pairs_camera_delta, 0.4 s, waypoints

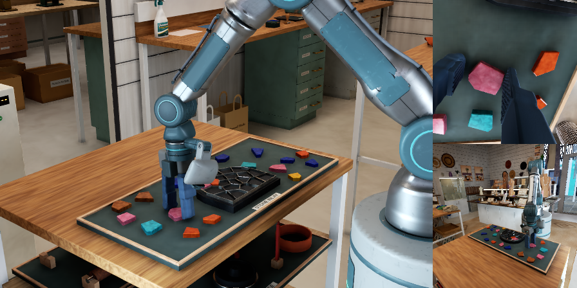R -69 158 1294, 8 96 26, 66 14 -74, 54. Base. Camera 1516, -1 -93 -35

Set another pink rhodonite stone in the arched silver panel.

position x=+0 y=+1 z=+1 rotation rx=-0.2 ry=+0.0 rz=-0.1 grip=-20
